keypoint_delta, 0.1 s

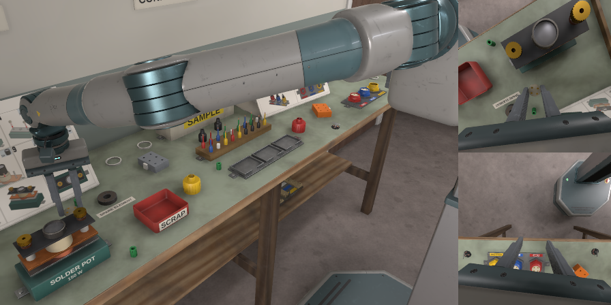R 645 524 1399, 0 100 0, -78 0 -63, 62. L -379 579 705, 0 100 0, -90 0 -44, 32. Base. Camera 651, 0 52 86, 100 0 0

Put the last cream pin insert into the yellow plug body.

R500500500501500500501500500 L553473522504500503496500499 B500500500
